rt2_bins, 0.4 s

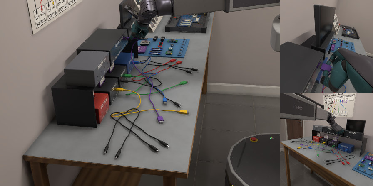R 760 296 189, 47 19 -86, 20 -97 -10, 0, tips 16 33 105, 18 62 105, 7 33 70, -8 29 64, -17 31 56. Base. Camera 2 1821 777, 38 -80 -46, -91 -41 -4

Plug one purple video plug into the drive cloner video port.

0 134 130 128 128 123 127 255 128 128 128 128 128 128 128 128 128 128 128 128 128 128 128 128 128 128
